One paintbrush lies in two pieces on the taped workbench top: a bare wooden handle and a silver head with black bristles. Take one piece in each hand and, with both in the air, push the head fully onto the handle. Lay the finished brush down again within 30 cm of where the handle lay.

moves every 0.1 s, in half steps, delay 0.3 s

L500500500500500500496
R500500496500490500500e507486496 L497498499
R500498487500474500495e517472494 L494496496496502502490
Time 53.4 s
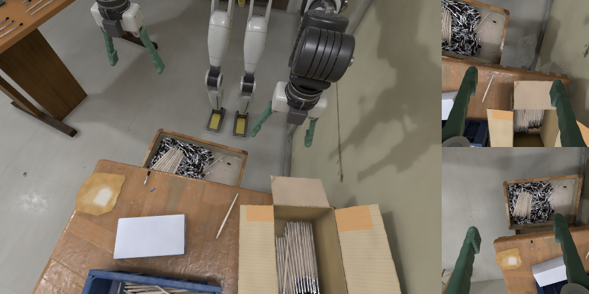C563 R445619374500600500598500478124e399515424 L542627321500600500598500478124e571585401

R501494475500454500500e525472487 L489492492495504503500
R502492463500436500493e530478485 L486488489492506502492
R500496460500428500500e534484483 L482488487492506502500
R500490455500424500492e537480484 L479484486491506504492
R499492458499422503500e540482482 L480486487491506504500
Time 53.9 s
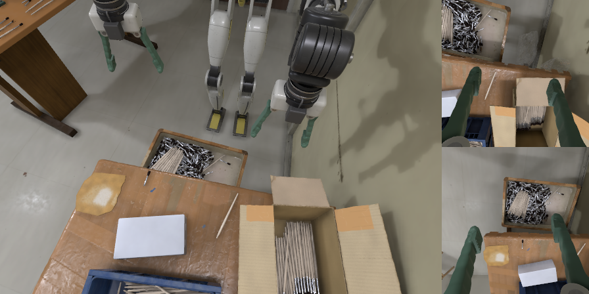C563 R445619370500600500600500503117e403511422 L540626319499600497597500476110e570585402

R502494459499422503492e542486481 L483488488490506503492
R501490457499424503500e544482485 L483480484490506503500
R501494457499424503491e543484487 L482486487493508504492
R501494457499424503500e545484487 L480488487491508504500
R499492458499422503489e545486487 L480486487490506503492
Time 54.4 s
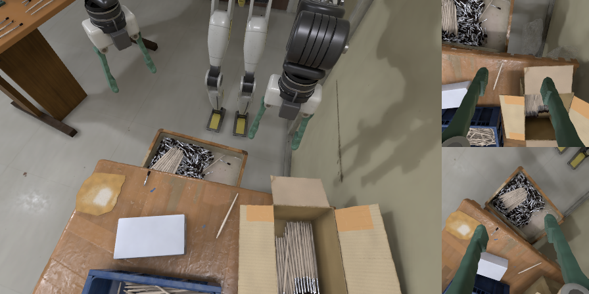C563 R445616359499600500574501567097e413506418 L535622316496599489596501471091e569585402

R499492458497422504500e540494487 L483486488490506503500
R500490455497424504488e537502488 L482482487491506504492
R502496459498424505500e532514488 L481486489493506504500
R501496457496424506484e526520489 L480488487490506503492
R500490455495422507500e522520491 L480482483490506503500
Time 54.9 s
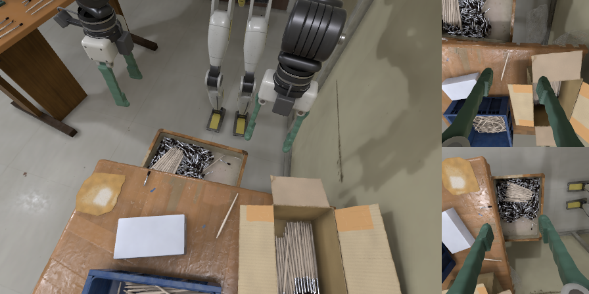C563 R444614347497600498511502599077e425503413 L530618312492598481594501465074e567585402

R499494458496422509471e521526492 L482486487491506504492
R501494457495424507500e516528492 L483486488491506504500
R501494457495424507463e514526493 L483488488490506503492
R500490455494424510500e518512496 L479484486490506503500
R501494457494424510478e520508495 L480486487493506504496
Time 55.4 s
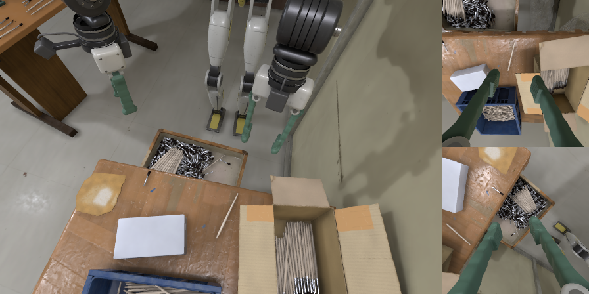C563 R444613336494600492444503583042e433508410 L525614309487596474591501459054e565584403

R501492462495432507500e516512496 L484486490493506504500
R501494470496448504500e512514496 L487488491492504502500
R500498482497468504500e505510497
Re502504499 L496500497498502501500
hold
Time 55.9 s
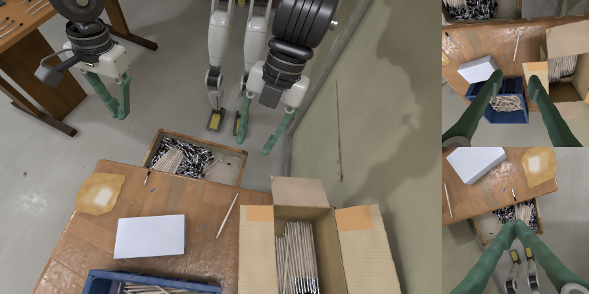C563 R445610325496599484405501531000e438513409 L520611306483593468589500454044e563584403

hold
L501500502
hold
R499500498 L500502500
R500512500 L500512500502500499500
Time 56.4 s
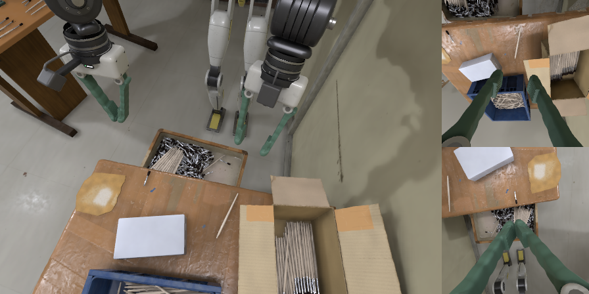C563 R445611324496598483402500522000e439514408 L520610305482593467588500453044e563584403

R501526502502500499500e487520493 L501526502e500524496
R501538502e474528488 L501536502502500499500e499544494
R499548503e466536486 L502548504e499562494
R499540498500500500500e467534487 L499538498e496558493
R501550502e471546487 L501552502e499562494
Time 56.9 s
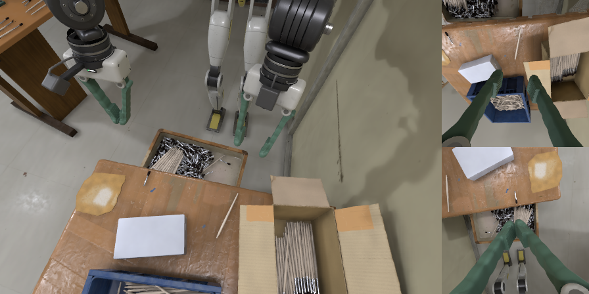C563 R445615324496599484402500522000e438516408 L520615306483593468588500453044e563585403

R501548502e471548487 L500552500e500562496
R500540500e475542490 L499540498501500502500e499556494
R497538499e478540491 L500538500e498552492
R500538500e482542491 L500538500e499552494
R500536500e483542493 L500536500e499550494
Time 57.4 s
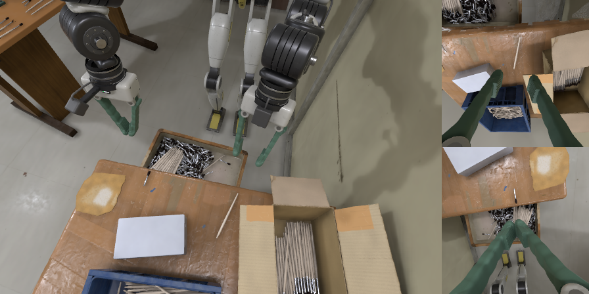C563 R445628324496599484402500522000e430528404 L520628306483593468588500453044e563602402

R501536497e486542494 L500536500e499548494
R500536500e486542494 L500538500e499548494
R500540500e487544496 L499538498e500548496
R499540498e487544496 L499540498e500548496
R500542500e488546495 L500542500e499548498
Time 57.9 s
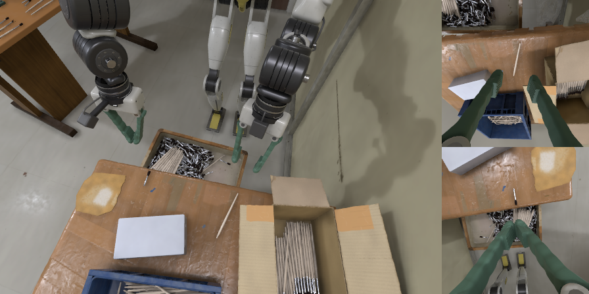C563 R445638324496599484402500521000e425539402 L520638306483593468588501453044e563616400

R499538498e487544497 L500538500e499546498
R499538498e489542496 L499536498e499546498
R500540500e489544496 L499540498e501546497
R500542500e487546497 L500542500e502548499
R499540498498500501500e487548497 L500542500498500501500e500548500
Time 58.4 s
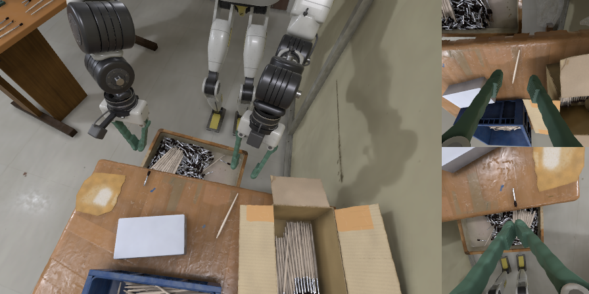C563 R445649324496599484402500522000e421551401 L520649306483593468588501453044e563629399

R500542500e489548496 L500542500e500546500
R502540499e491546496 L499540498e499542498
R499540498e491546496 L501538497e501542497
R499540498e489546496 L502540499e501544497
R500538500e489548496 L500538500e501544497
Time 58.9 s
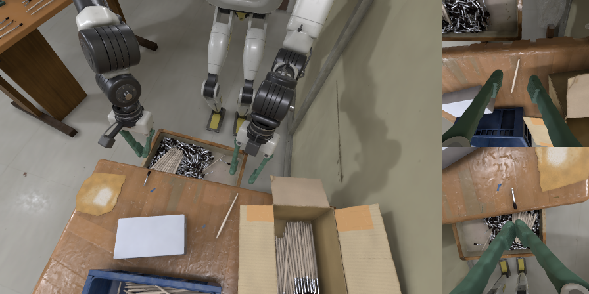C563 R445660324496599484402500522000e419564400 L520660306482593468588501453044e563641399

R500532500e489544496 L500532500e498542496
R500524500e489538496 L500522500e497534495
R500512500e493526499 L500514500499500498500e498522496
L499504498e499506498
hold
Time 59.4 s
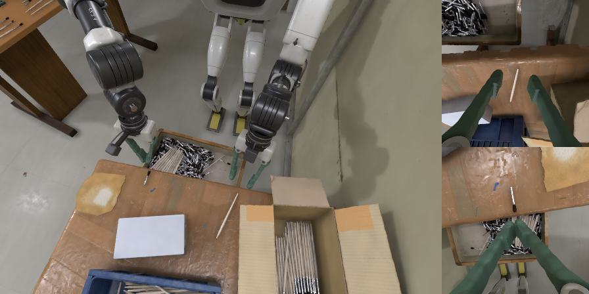C563 R445670324496599483402500522000e416576399 L520670306482593467588501453044e563652398

R500502500500500500500 L500500500
hold
hold
R498510492502500499500 L493508486495500503489
R497520481504500498500e530498489 L487514469490500507467
